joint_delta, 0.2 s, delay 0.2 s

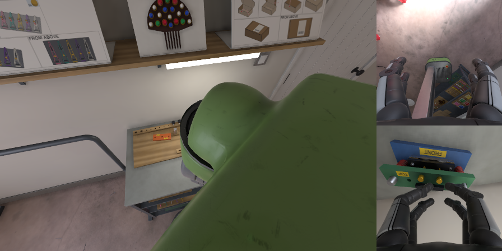R joints 82 12 27 66 158 100 36, 195 -754 953, 20 -34 -92, 85 53 -1, 22, tips 18 -19 147, 18 19 147, -18 19 147, -18 -19 147. L joints 95 -28 89 55 66 -155 146, 47 570 1059, 0 0 -100, 100 -9 0, 126, tips 18 74 147, 18 -74 147, -18 -74 147, -18 74 147. Torso joints 826. Base. Head -60 52. Camera 68 -66 1666, 31 -54 -78, -87 -50 0

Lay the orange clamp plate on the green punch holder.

R486482550524461596436523t500486500i500514500m500514500r500486500 L500501500499500500500500 B500500500 E499500
